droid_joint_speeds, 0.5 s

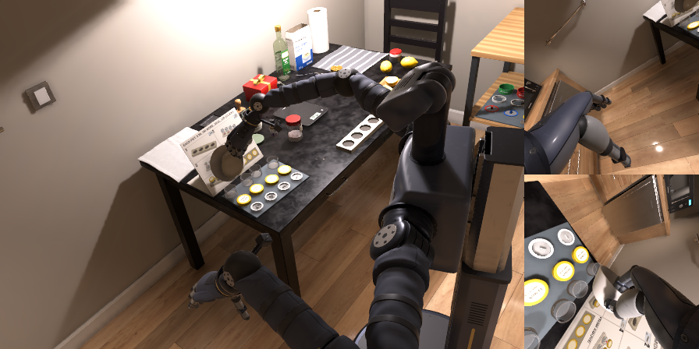R joints 101 38 -118 58 124 -43 -73, 727 -308 902, 36 -29 -89, 34 93 -17, 0, tips 15 41 124, 19 56 125, 5 51 125, -12 52 122, -27 60 109. L joints 48 99 -32 122 93 -65 19, 431 400 1028, 0 0 -100, -99 17 0, 96, tips 15 12 123, 21 -106 124, 4 -106 125, -13 -107 122, -28 -104 102. Torso joints 620. Base. Camera -2 895 1875, 38 -69 -61, -92 -37 -15

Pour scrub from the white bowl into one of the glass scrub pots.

[0.00, 0.00, 0.00, 0.00, 0.00, 0.00, 0.00, 1.00, 0.000, 0.000, 0.000, 0.000, 0.000, 0.000, 0.000, 0.000, 0.000, 0.000, 0.000, 0.000, 0.000, 0.000, 0.000, 0.00, 0.00, 0.00, 0.00, 0.00, 0.00, 0.00, 0.00, 0.000, 0.000, 0.000, 0.000, 0.000, 0.000, 0.000, 0.000, 0.000, 0.000, 0.000, 0.000, 0.000, 0.000, 0.000, 0.000, 0.000, 0.000, 0.000]
